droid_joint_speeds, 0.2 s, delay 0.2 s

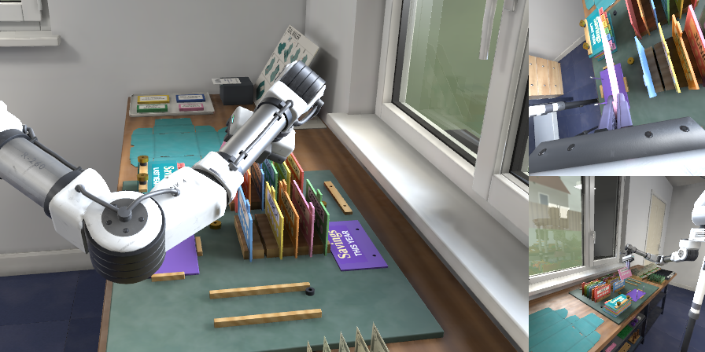R joints 46 67 -71 100 108 -101 -26, 673 113 214, -38 50 -78, 90 0 -44, 4. Torso joints 671. Base. Camera 540 -859 627, 17 90 -40, 98 -18 2

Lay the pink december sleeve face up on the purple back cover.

[0.09, 0.00, -0.36, -0.07, 0.49, -0.01, 0.17, 1.00, 0.006, 0.000, 0.000, 0.00]
